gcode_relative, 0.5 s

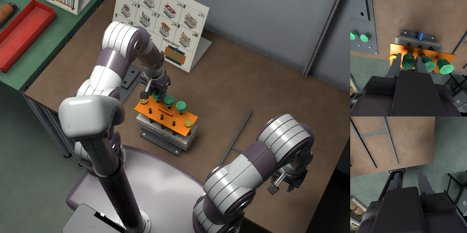R 310 -296 245, -1 0 -100, 0 -100 0, 46. L 397 228 219, -1 0 -100, 1 -100 0, 38. Base. Camera -228 -276 1573, 38 26 -89, 52 -85 -3

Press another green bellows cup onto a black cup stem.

T2 G91 G1 X-1.2 Y3.3 Z25.4
